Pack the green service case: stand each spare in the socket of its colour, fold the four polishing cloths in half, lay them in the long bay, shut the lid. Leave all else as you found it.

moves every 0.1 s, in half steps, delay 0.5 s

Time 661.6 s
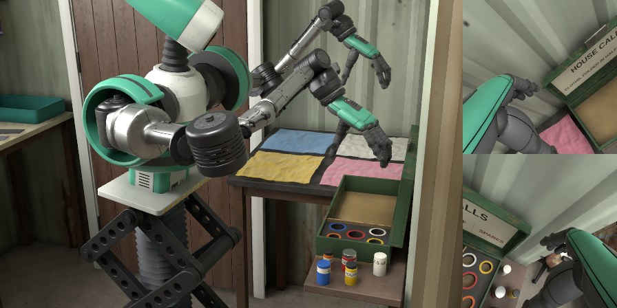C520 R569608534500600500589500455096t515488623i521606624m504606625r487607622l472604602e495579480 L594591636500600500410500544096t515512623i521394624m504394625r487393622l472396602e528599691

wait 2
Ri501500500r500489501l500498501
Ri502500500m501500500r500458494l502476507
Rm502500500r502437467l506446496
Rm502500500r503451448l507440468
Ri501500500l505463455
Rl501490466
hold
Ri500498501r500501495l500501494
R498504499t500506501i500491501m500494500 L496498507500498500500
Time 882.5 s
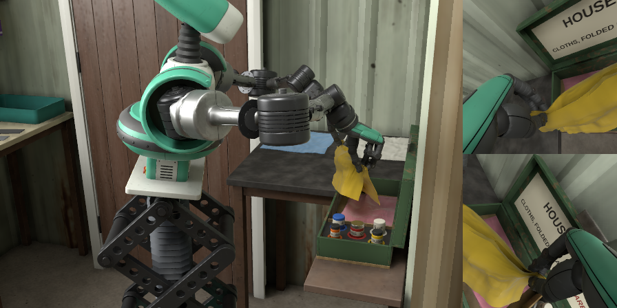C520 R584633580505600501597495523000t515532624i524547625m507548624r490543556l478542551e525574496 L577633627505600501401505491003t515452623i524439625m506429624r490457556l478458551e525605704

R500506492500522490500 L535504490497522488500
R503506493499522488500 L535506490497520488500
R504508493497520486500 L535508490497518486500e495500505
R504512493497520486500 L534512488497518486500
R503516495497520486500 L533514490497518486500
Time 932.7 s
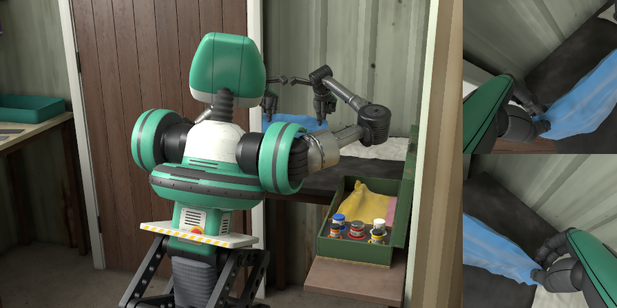C520 R579649736500600500531500595000t516544624i523561624m506556626r490543556l478542551e602621635 L535649753500600500456500410000t514464625i524452625m505450625r490457556l478458551e456651716

R500498498
hold
hold
R498494500 L500494498
R498490500 L501488498
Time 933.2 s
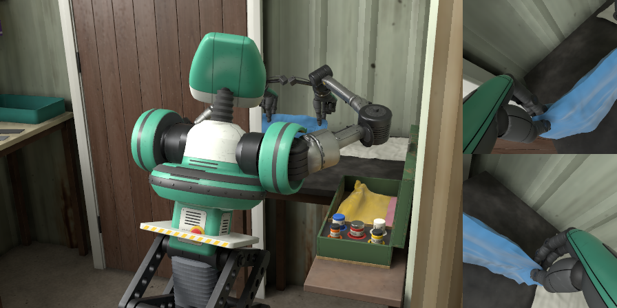C520 R579649735500600500531500595000t516544624i523561624m506556626r490543556l478542551e602621635 L534649752500600500456500410000t514464625i524452625m505450625r490457556l478458551e456651716

R498486500 L502486500
R498488500 L502488500
R498492500
L500496498
hold
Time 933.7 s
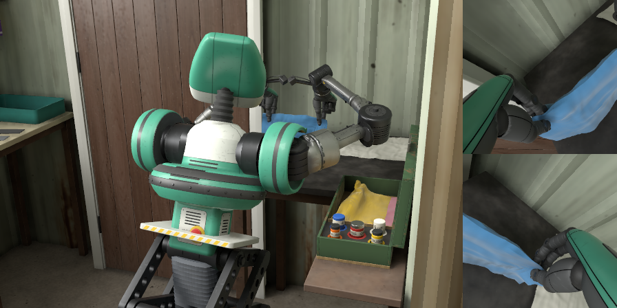C520 R579649735500600500531500595000t516544624i523561624m506556626r490543556l478542551e602621635 L534649752500600500456500410000t514464625i524452625m505450625r490457556l478458551e456651716

hold
hold
R500498498 L500498500
R500488498e498492499 L500488498e501492496
R499472496502500500500e495480495 L500472498e504482489
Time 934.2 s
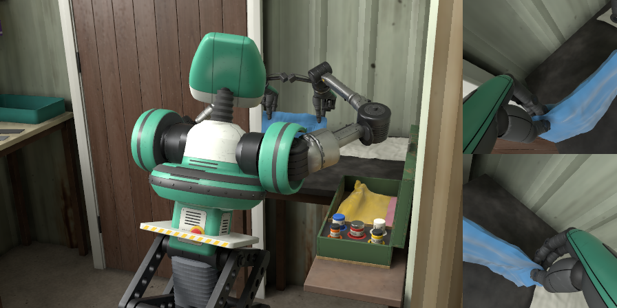C520 R579647735500600500531500595000t516544624i523561624m506556626r490543556l478542551e601620635 L535647752500600500456500410000t514464625i524452625m505450625r490457556l478458551e457649716

R497456497e490464494 L499456496501500498500e504466481
R497448495e486456493 L497448495e503456477
R497440497502500500500e482448494 L497442497e504448474
R498444499e482448494 L498444499502500500500e505446476
R500452500e482448494 L502452500e503448477
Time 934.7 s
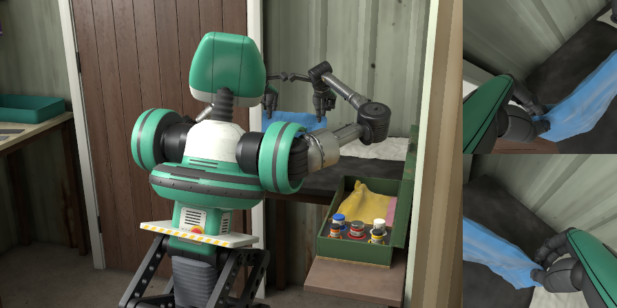C520 R579645735500600500531500595000t516544624i523561624m506556626r490543556l478542551e601620635 L535645752500600500456500410000t514464625i524452625m505450625r490457556l478458551e458649716

R500458500e484450493 L500458500e501450477
R500460500e484450493 L500458500e501448477
R500456500e482448494 L500454500e501446479
R500454500e483448496 L500456500e501446479
R500458500e485450495 L500458500e501448479
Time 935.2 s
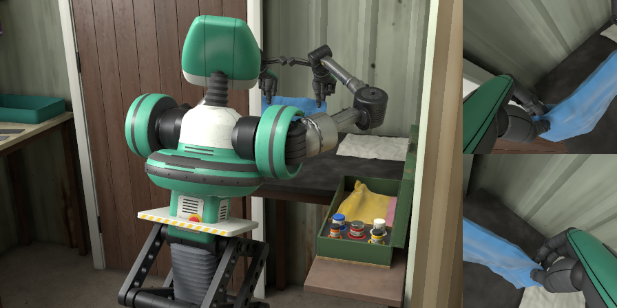C520 R578631735500600502531498595000t516544624i523561624m506556626r490543556l478542551e598608633 L534631751501600502456502410000t514464625i524452625m505450625r490457556l478458551e459637711

R500458500e485450495 L500458500e501448479
R500458500e483450496 L500458500500500500500e504448481
R500458502e483452498 L500458500e506448480
R500462502e483452498 L500460502e506450480
R502464500e483454498 L500462502500500500500e506452480
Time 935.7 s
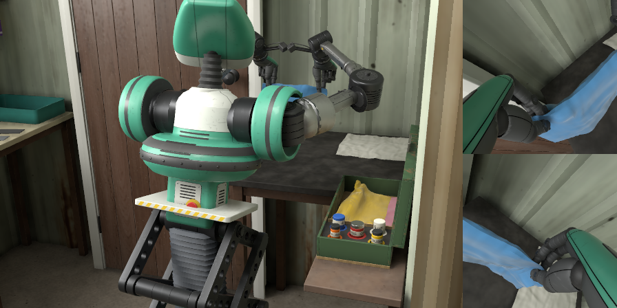C520 R578619735500600501531499595000t516544624i523561624m506556626r490543556l478542551e593595632 L535619752501600501456502410000t514464625i524452625m505450625r490457556l478458551e459623705

R500470500498500500500e485456497 L500470502e504456481
R500480502e487466499 L500480500498500500500e504468483
L500494500e507488488
L500502502
R500502502
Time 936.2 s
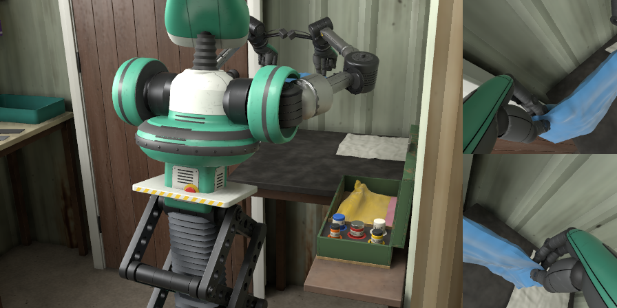C520 R578609735500600501531499595000t516544624i523561624m506556626r490543556l478542551e589582630 L535608752501600501456501410000t514464625i524452625m505450625r490457556l478458551e460609699

hold
L500494498
hold
hold
hold
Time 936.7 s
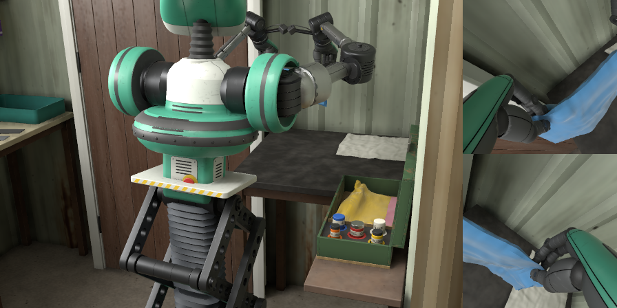C520 R578606735500600500531500595000t516544624i523561624m506556626r490543556l478542551e587575630 L535606752500600500456500410000t514464625i524452625m505450625r490457556l478458551e461603696

hold
hold
hold
hold
R496502491500502500500 L495502495500502500500
R490506482500504500500 L491506490500504500500e481510505
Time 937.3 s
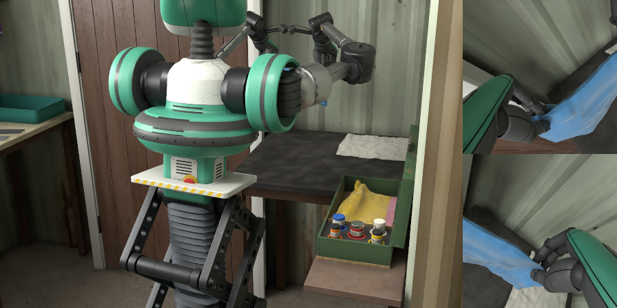C520 R578606735500600500531500595000t516544624i523561624m506556626r490543556l478542551e587575630 L535606752500600500456500410000t514464625i524452625m505450625r490457556l478458551e461603696

R483512471502508500500 L486512483502506500500e467512510
R477514464502510500500 L484514477502508500500e460514512
R474518459501510498500 L481520472502510500500e455518511
R471520455501510498500 L479522470502512500500e456526506
R471520454502510500500 L479522470502512500500
R470522452502512500500 L479524470502512500500
